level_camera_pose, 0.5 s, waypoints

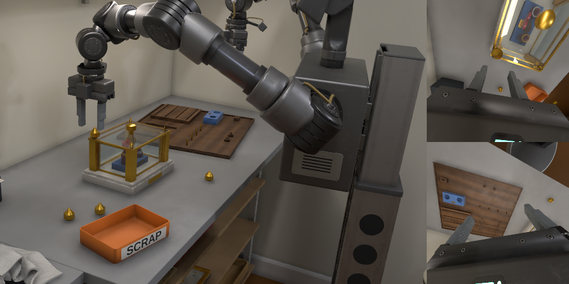R 93 340 1652, 0 100 0, 23 0 -97, 110. L -285 443 1260, 0 100 0, 94 0 -34, 46. Base. Camera 1423, 3 35 94, 100 -8 0
R523585663500600500523500403110 L429611565500600500594500466046 B500500500

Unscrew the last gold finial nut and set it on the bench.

L429611573500600500579500439046
